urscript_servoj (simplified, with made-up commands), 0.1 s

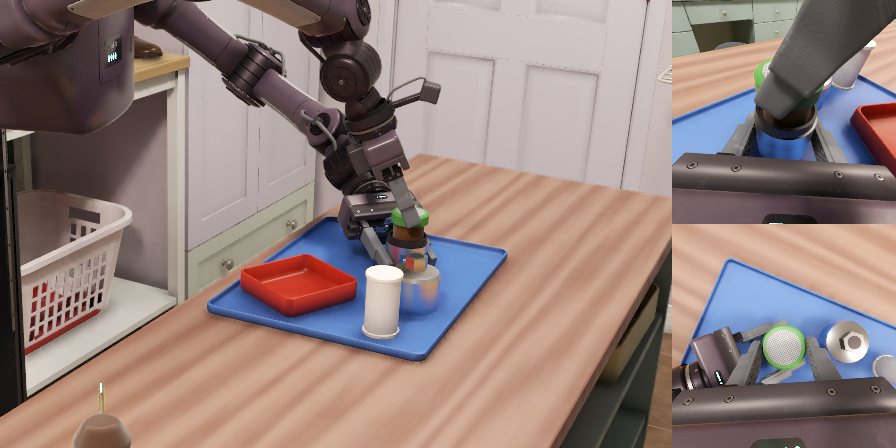R joints 115 27 -120 103 -56 -6 -26, 563 -82 105, 42 8 -91, 19 -98 0, 51. L joints 45 32 -70 92 -16 -8 -127, 568 -85 32, 48 -79 -39, -85 -52 0, 58. Torso joints 709. Base. Camera 602 -1488 591, -9 94 -34, 99 11 5
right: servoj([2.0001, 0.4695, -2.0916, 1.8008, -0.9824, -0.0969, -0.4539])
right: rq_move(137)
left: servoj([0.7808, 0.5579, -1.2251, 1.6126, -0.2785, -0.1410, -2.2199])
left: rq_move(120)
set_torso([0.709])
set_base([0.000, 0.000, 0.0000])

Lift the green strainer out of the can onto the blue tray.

right: servoj([2.0227, 0.4788, -2.0789, 1.8077, -0.9986, -0.0736, -0.4614])
right: rq_move(145)
left: servoj([0.7801, 0.5596, -1.2247, 1.6157, -0.2770, -0.1413, -2.2201])
left: rq_move(143)
set_base([0.000, 0.000, -0.0001])
